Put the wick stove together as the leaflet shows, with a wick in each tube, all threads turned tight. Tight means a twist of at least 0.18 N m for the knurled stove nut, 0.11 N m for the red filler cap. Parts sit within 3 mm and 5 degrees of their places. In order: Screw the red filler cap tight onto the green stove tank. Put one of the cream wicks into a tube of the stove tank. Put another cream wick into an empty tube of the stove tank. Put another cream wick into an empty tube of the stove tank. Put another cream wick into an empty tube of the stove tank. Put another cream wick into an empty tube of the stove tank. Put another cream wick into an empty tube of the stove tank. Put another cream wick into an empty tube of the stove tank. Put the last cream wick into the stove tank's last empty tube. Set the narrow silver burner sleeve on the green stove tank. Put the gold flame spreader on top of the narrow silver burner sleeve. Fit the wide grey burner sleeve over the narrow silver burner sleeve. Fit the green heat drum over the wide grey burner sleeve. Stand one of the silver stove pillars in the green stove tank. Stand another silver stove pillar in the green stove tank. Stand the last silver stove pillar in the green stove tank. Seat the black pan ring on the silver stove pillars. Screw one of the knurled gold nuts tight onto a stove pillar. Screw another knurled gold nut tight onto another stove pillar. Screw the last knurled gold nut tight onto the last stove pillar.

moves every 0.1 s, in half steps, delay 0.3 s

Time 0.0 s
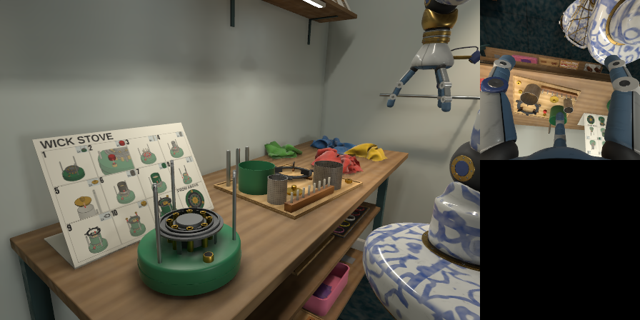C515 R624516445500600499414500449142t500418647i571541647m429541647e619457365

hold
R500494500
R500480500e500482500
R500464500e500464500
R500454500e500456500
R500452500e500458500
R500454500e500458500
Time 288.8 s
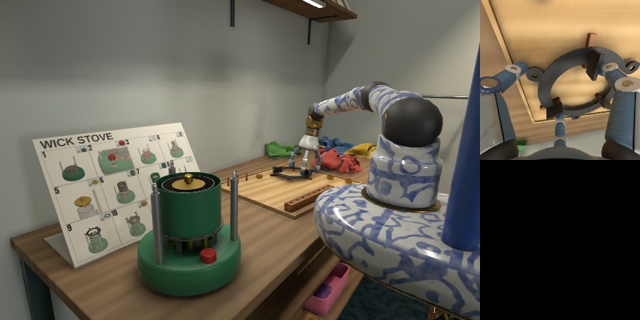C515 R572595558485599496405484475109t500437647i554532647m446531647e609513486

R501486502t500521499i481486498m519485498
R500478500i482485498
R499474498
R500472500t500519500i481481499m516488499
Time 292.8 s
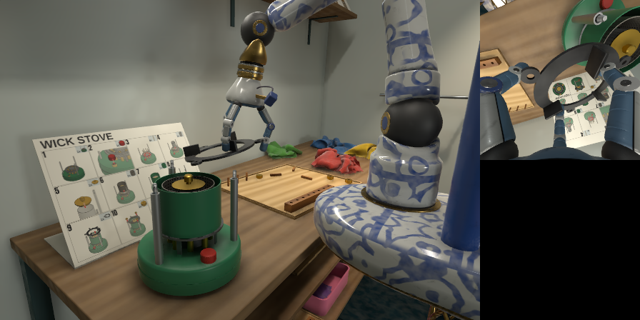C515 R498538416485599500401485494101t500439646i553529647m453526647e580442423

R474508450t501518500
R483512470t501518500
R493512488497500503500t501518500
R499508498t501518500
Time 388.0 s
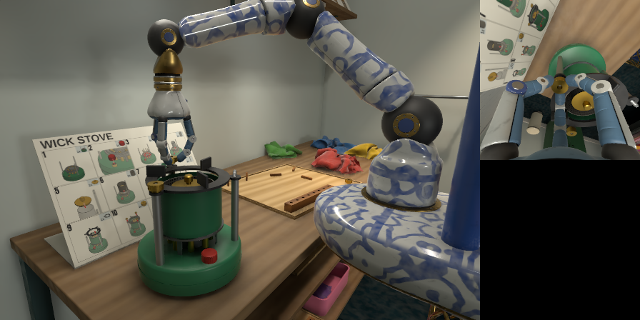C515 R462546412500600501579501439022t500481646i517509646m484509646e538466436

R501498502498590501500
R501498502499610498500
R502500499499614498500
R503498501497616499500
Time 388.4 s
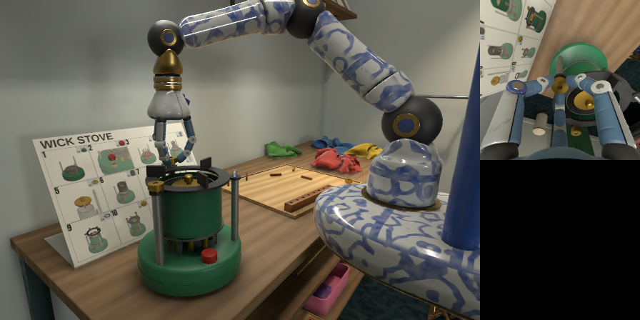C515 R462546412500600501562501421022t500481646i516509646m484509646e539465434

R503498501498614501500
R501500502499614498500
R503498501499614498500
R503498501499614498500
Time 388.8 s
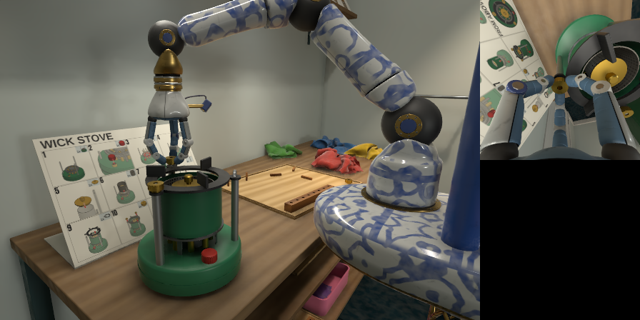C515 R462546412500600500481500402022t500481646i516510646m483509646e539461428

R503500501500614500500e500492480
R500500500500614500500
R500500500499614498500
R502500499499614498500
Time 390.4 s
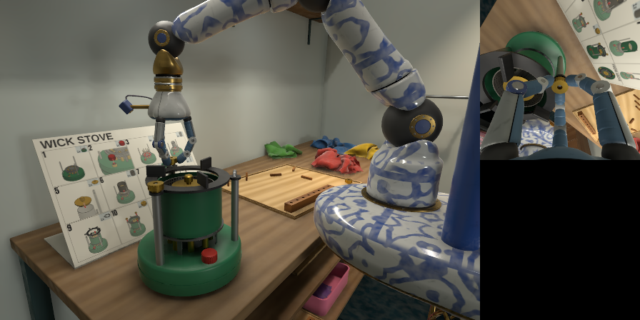C515 R463546412500600500549500587022t500481646i516509646m484509646e539457407

R501500502500524500500
hold
hold
R500500500500492500500t500506497i491495496m508495496
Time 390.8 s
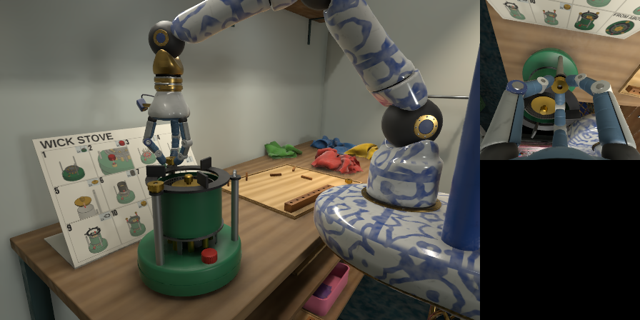C515 R463546412500600500590500543021t500481646i516509646m484509646e539457404

R500500500500478500500t500502499i497498499m503498499
R500500500500442500500t500499500i501500500m500501500
R500500500500406500500t500499500i502500500m499501500e502500525
R500502500501390502500t500498500i502500500m499502500
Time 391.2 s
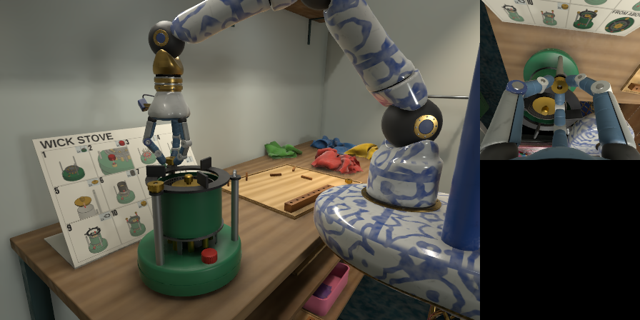C515 R463546412500600500589500547022t500481646i516510646m484509646e539457404

R500500500501386502500t500498500i502500500m498502500
R502498499501386502500
R500500500501388502500
R500500500501388502500
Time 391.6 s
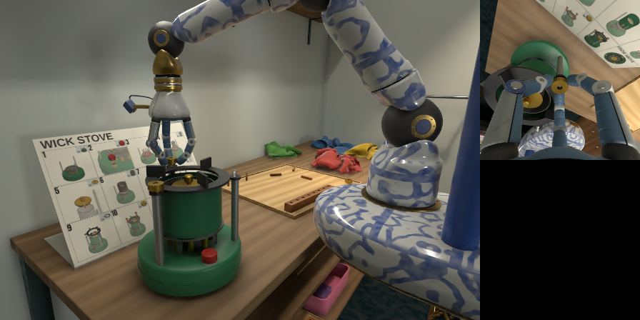C515 R463546412500600500538500593026t500478646i518510646m482510646e539457409

R500500500500388500500i500501500
R500498500500386500500t500499500i501501500m499501500
R500498500501388502500
R500500500501388502500
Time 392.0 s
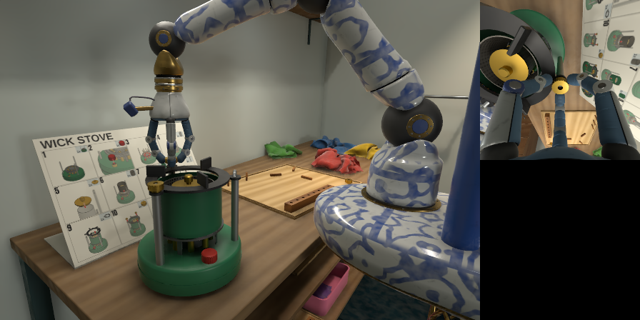C515 R463546412500600500455500589029t500477646i519511646m481511646e540457414

R501500502501386502500
R501500502500386500500
R500500500502388499500e498510531
R500498500503388501500
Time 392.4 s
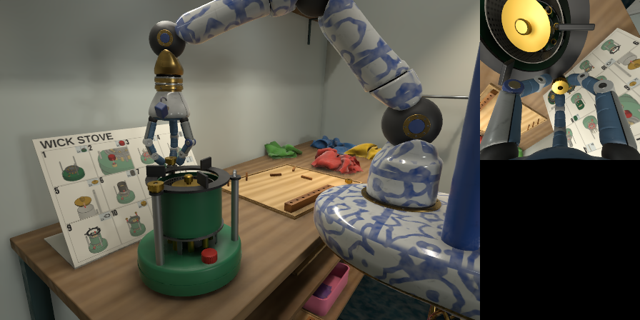C515 R463546412499600500403500525031t500477646i520511646m480512646e540458419

R501500502501388502500
R500500500500386500500
R500500500500386500500
R500500500501386502500
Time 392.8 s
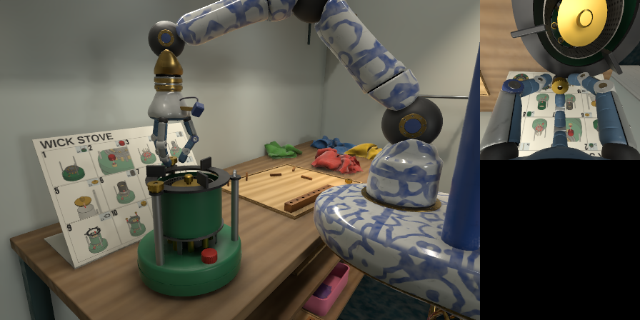C515 R463546412500600500418500443031t500476646i520511646m480512646e540460425

R502498499501388502500
R502500499501388502500
R500500500501388502500
R501500502501386502500
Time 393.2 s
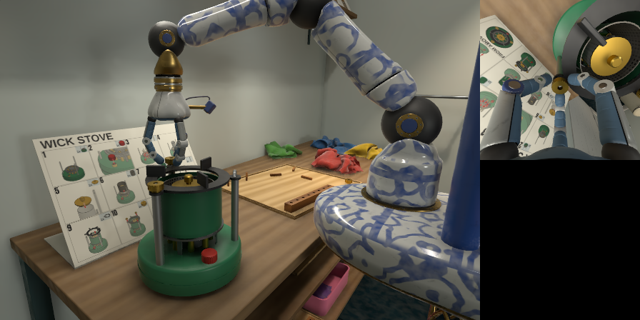C515 R463546412500600500489500401031t500476646i520511646m480512646e539463430

R500498500501388502500e494522531
R500500500500388500500
R501500502501388502500
R501500502501388502500
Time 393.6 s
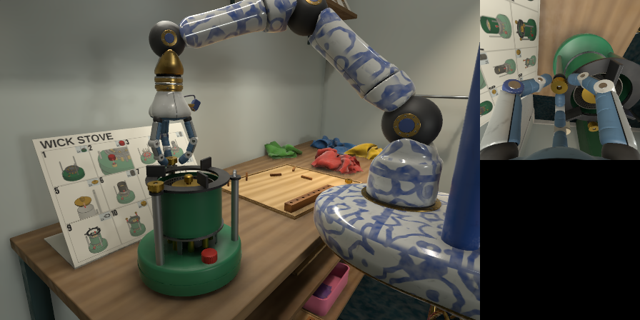C515 R463546412500600500568500427031t500476646i520511646m480512646e538466437

R502500499501394502500
R500500500501434502500
hold
hold
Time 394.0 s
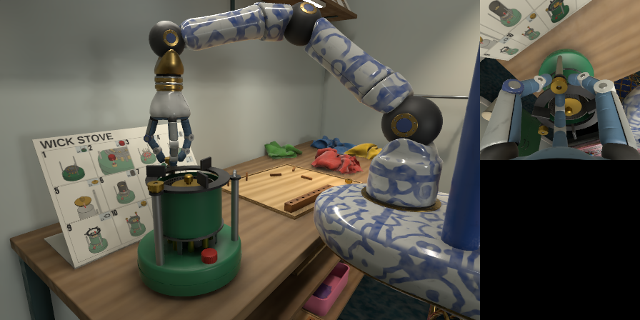C515 R463546412500600500600500502031t500476646i520511646m480512646e537471442

R500500500500500500500
hold
Rt500502500i498499500m502499500
R500500500500506500500t500504500i496498500m504498500
R500500500499516498500
R500498500499542498500t500504500i497498500m503498500
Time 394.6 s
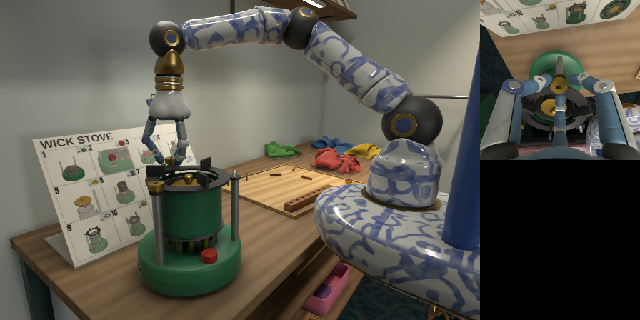C515 R463546412500600500598500522031t500476646i520511646m480512646e537471443

R502498499499568498500t500502499i497499498m503498498
R502500499500592500500t500505497i494497496m507495496e504484483
R500500500501606497500t500507496i491495495m509494495
R500498500499612498500t500508496i490495495m509494495
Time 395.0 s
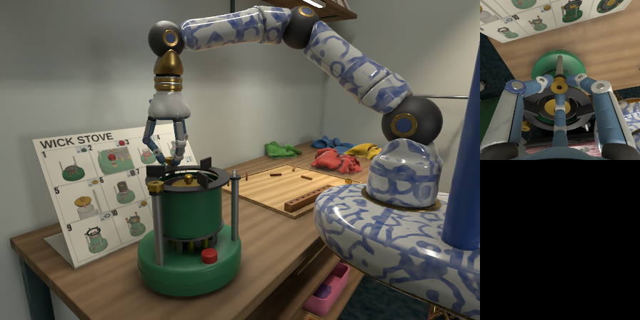C515 R462546412500600500600500499025t500479647i517509647m483511647e537470441

R501498502499614498500t500508497
R501498502499614498500m509493495
R500498500499614498500
R500498500500614500500
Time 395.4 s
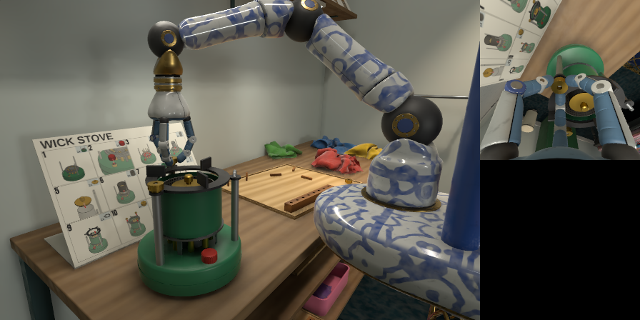C515 R463546412500600500569499428022t500480645i516509645m484510646e538466435

R501498502499614498500
R501498502499614498500
R501498502499614498500
R501498502499614498500e502490480
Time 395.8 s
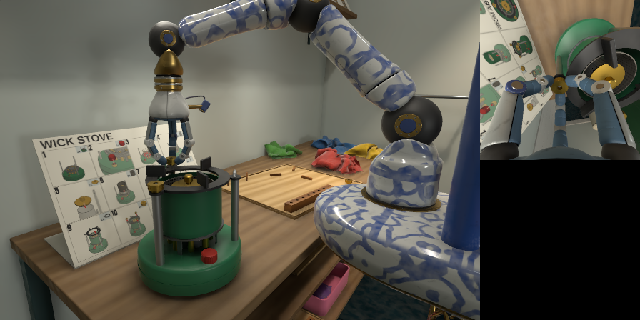C515 R463546412500600500490500401022t500481646i516509645m484510646e539462429

R501498502499614498500
R500498500500614500500
R500498500500614500500
R501500502499614498500
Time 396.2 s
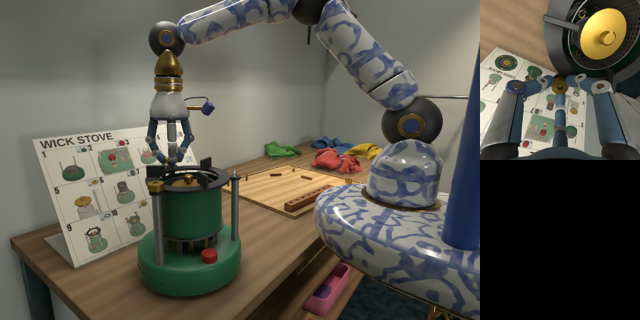C515 R462546412500600499418500443022t500481645i516509645m484510646e539459424

R501500502499614498500
R502498499500614500500
R502500499500614500500
R502500499499612498500
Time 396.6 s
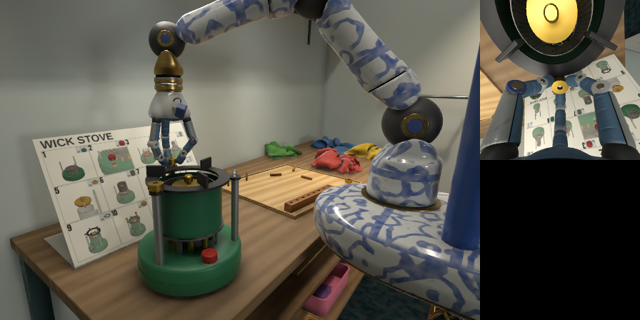C515 R462547412500600500403500525022t500481646i516509645m484510645e539458418

R500500500499614498500
R500500500500614500500
R502500499500614500500
R502500499500614500500e500500485
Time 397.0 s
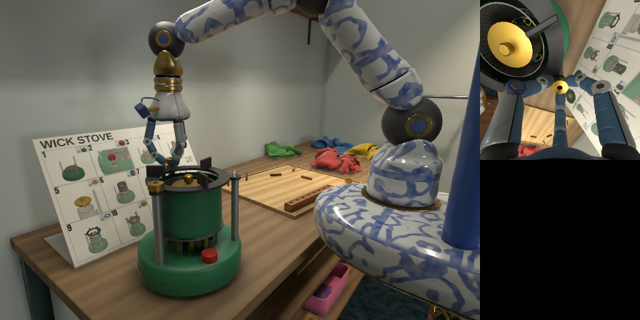C515 R462546412500600500456500590022t500481646i516509645m484510645e539457412

R500500500499614498500
R500500500499614498500
R500500500500614500500
R500500500500612500500
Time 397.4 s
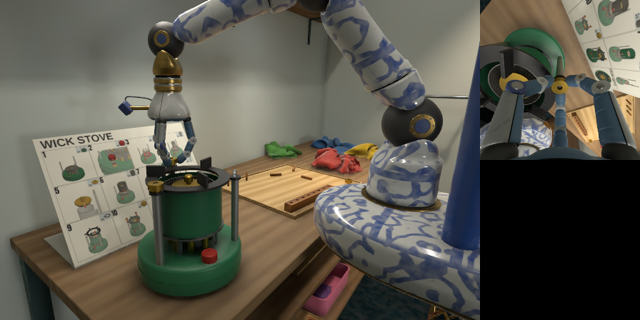C515 R462546412500600501540499592022t500481646i516509645m484510645e539457408

R500500500500606500500
R500500500500566500500
R500500500500524500500
hold
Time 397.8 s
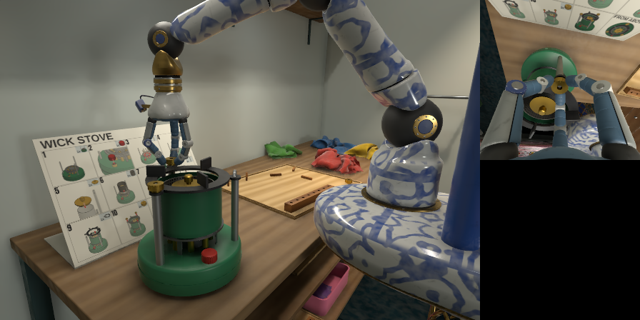C515 R463546412501600500595499530022t500481646i516509645m484510645e539457403

hold
R500500500500492500500t500506498i493496497m506495497
R500500500500478500500t500502499i497499499m502498499
R500500500500442500500t500499500i501500500m500501500
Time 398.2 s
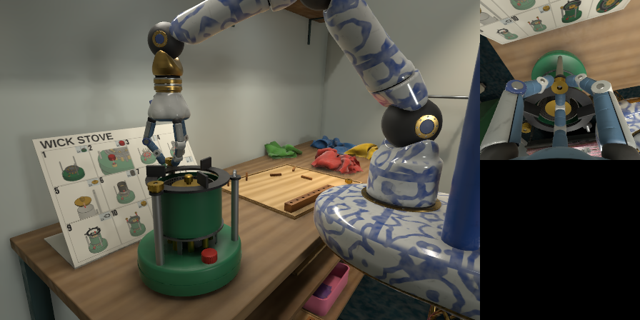C515 R463546412500600500599500511022t500481646i516509645m484510645e539457403

R500500500501408502500t500499500i502500500m500501500
R500498500501392502500t500498500m499502500
R503498501501388502500i501500500
R501500502500388500500
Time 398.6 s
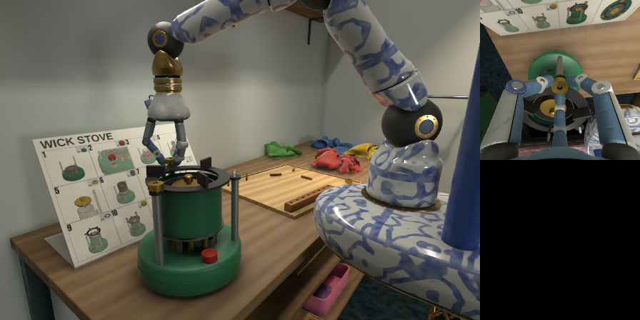C515 R463547412501600500591499541024t500480646i517511646m483510646e539457405

R500500500500388500500
R500500500500388500500
R502498499501388502500i501500500m499500500
R500498500501390502500
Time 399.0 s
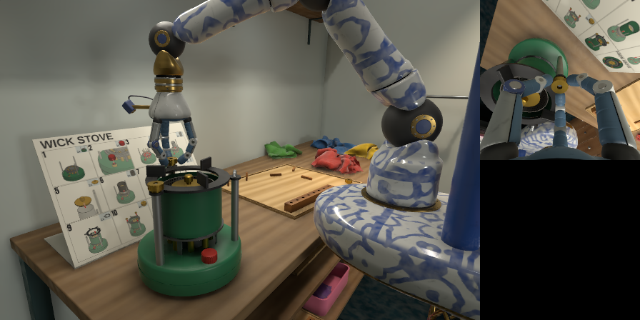C515 R463546412500600500531499595027t500478646i518511646m482511646e539457409

R500498500500390500500
R500500500500388500500
R501500502500388500500e500506530
R501500502500390500500t500499500
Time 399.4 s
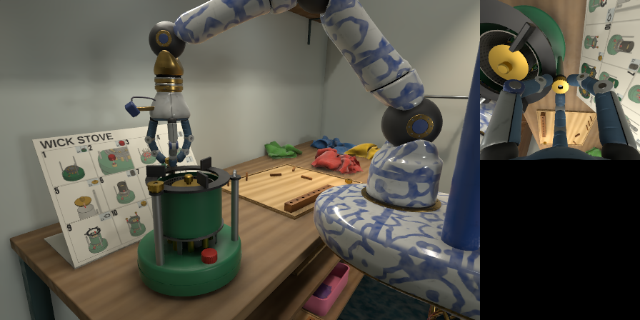C515 R463546412500600501450499587028t500478646i519511646m481511646e540457414

R500500500501390502500i501501500m499501500
R500500500501388502500
R500498500500388500500i501501501m499501501
R500498500500388500500t500499501m499500501
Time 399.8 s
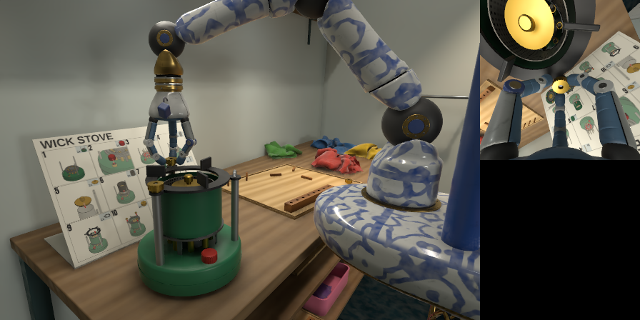C515 R463546413500600500402500520028t500478646i519511646m481511646e540458420

R500500500501390502500
R500500500501390502500
R501500502501390502500
R500500500501388502500
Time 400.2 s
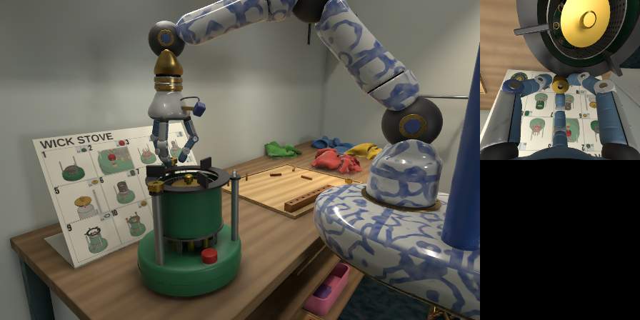C515 R463546412500600500420500440031t500477646i520512647m480512646e540460425

R502498499503388501500e496516532
R502500499503390501500
R501500502500390500500
R500500500500388500500
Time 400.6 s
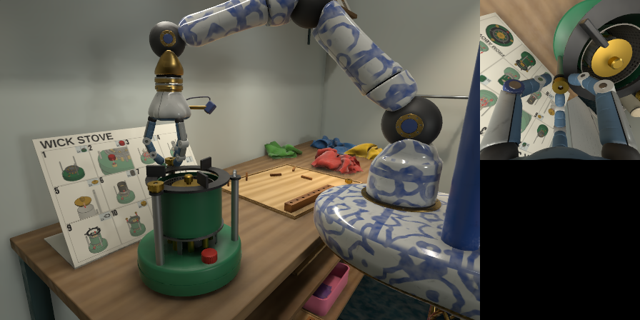C515 R463546412500600500492500400032t500476647i520512647m480512647e539463431

R500500500501390502500
R500500500501388502500
R501500502501388502500
R501500502501390502500
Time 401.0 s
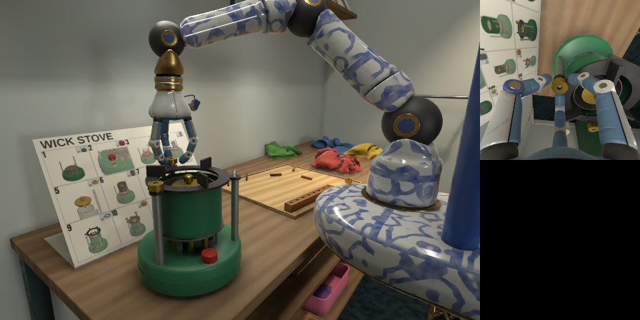C515 R463546412500600500569500427032t500476647i520512647m480512647e538467437

R500500500501396502500
R500498500500436500500
R500498500500478500500
hold
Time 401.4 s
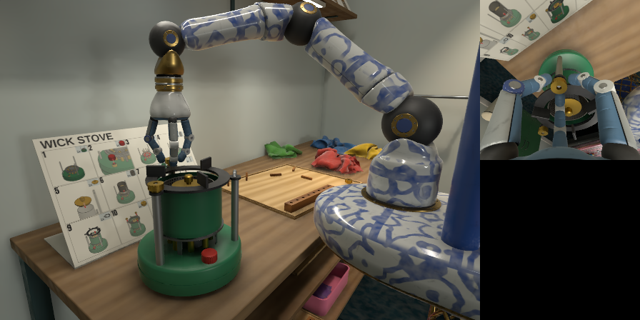C515 R463546412500600500600500502032t500476647i520512647m480512647e537471442

hold
R500500500500506500500t500503500i498498500m502499500
R502500499500516500500t500506500i496497500m504498500
R502500499500542500500i496497500m504498500
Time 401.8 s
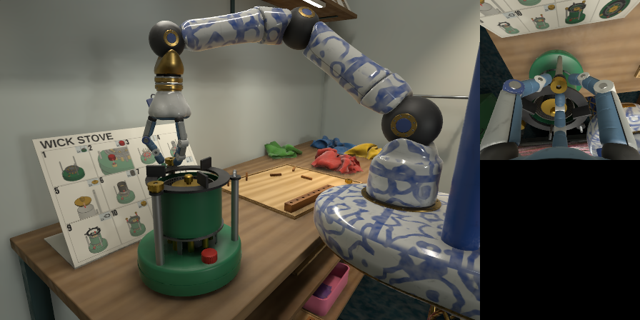C515 R463546412500600500598500521032t500476647i520512647m480512647e537471443

R500500500500568500500t500503499i497499499m503498499e502490490
R500500500499590498500t500506497i494497497m506496497
R500500500499606498500t500509495i490495494m511493494
R500500500499612498500
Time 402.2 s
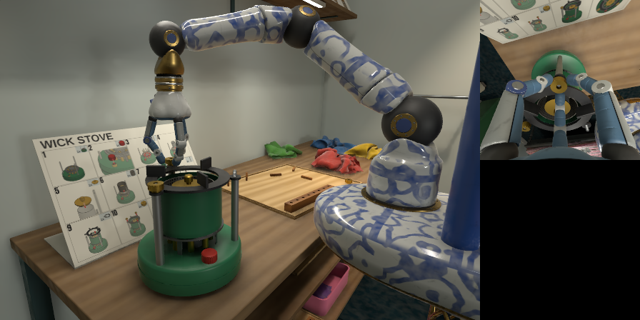C515 R463546412500600500600500498025t500479648i517509647m482511647e538470441

R502500499499614498500i491495495
R500498500500614500500
R501498502500614500500m509493495
R501498502499612498500
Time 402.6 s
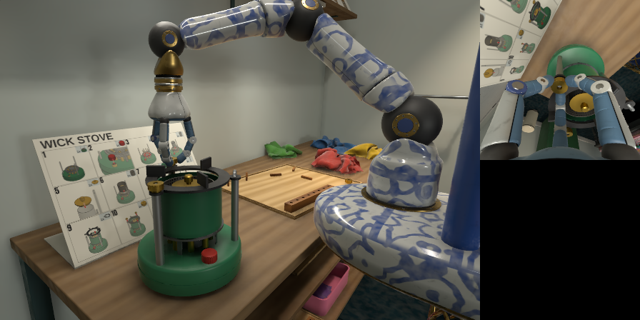C515 R463547412500600500569500428022t500481646i515509645m484510646e538466435

R501498502499614498500
R500498500499614498500
R503498501499614498500e502490480
R501498502499612498500
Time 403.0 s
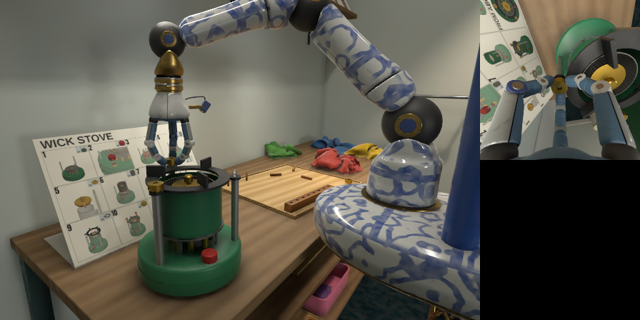C515 R463547412500600500490500400022t500481646i516509645m484511646e539462429

R501500502499614498500
R503500501500614500500
R503498501500614500500
R503500501499612498500t500506498m508491495
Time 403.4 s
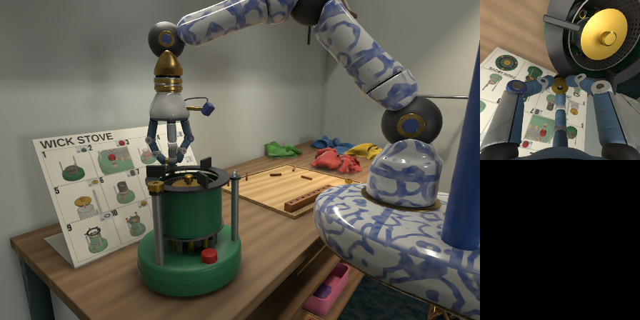C515 R462547412500600500418500442022t500481646i516509645m484511646e539460424

R500500500499614498500
R502500499499614498500
R503500501499614498500
R503500501500614500500
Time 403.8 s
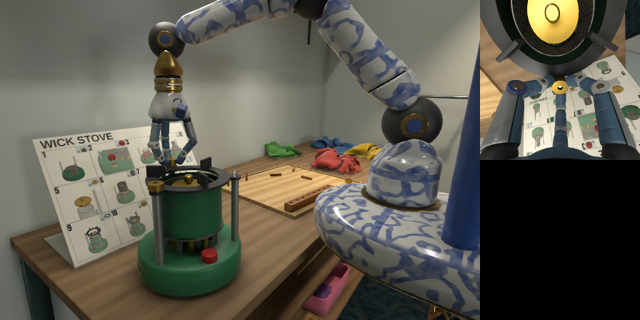C515 R462547412500600500403500524022t500481646i516509645m485511645e539458418

R502500499500614500500
R502500499499614498500
R502500499499612498500
R502500499500612500500
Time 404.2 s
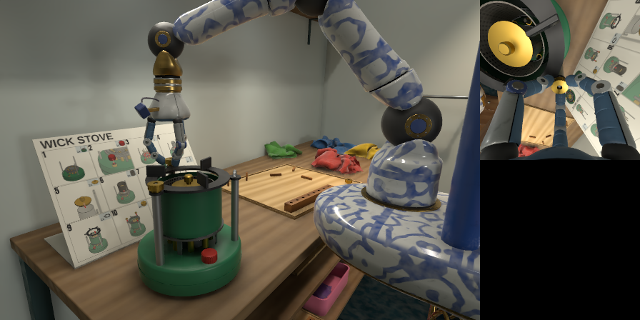C515 R462547412500600500456500590022t500481646i516509645m485510645e539457412

R502500499500612500500e502498484
R502500499499614498500
R502500499499614498500
R501500497500614500500
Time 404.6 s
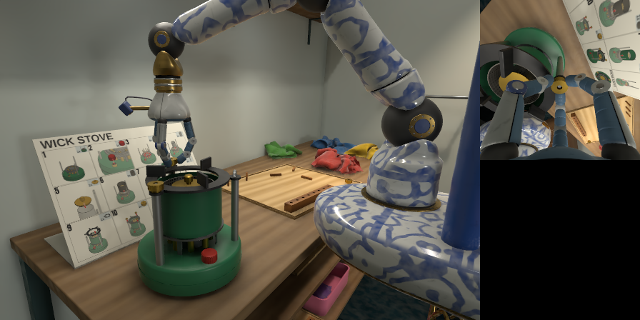C515 R463547412500600500539500592022t500480646i516509645m484510645e539457408

R499500498500606500500
R500500500500566500500
R500500500
hold
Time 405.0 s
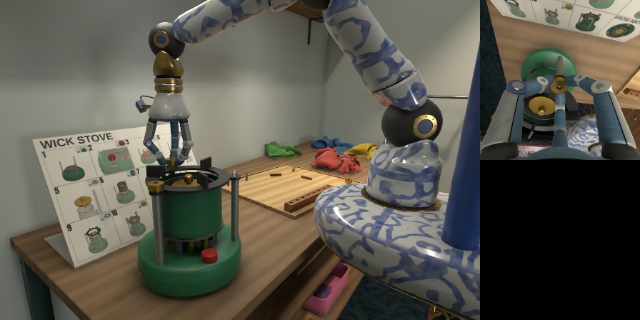C515 R463547412500600500595500531022t500480646i516508645m484509645e539457403

Rt500508496i491497496
Rt500506497i493497497m506494496
R500500500500492500500t500502499i498499499m502498499
R500500500500478500500t500499500i501500500m499500500
R499500498500444500500t500499500m499501500
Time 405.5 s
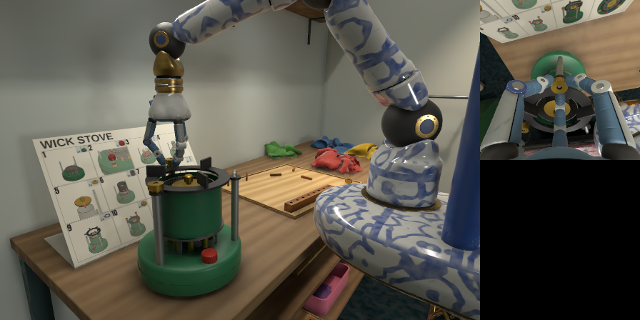C515 R463547412500600500599500513022t500480646i516509645m484509645e539457403

R499500498500408500500t500498500i502500500m499501500
R500500500500392500500t500498500i501500500
R500500500500390500500m499501500
R500500500501388502500
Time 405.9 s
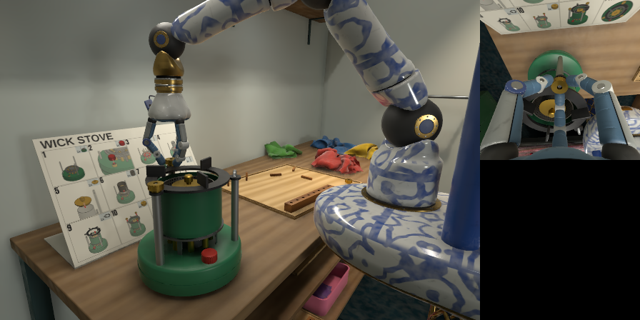C515 R463547412500600500591500542025t500479646i518510646m482510646e539457405

R500498500501390502500i500499499
R500498500501390502500
R501500502501390502500
R501500502502388499500
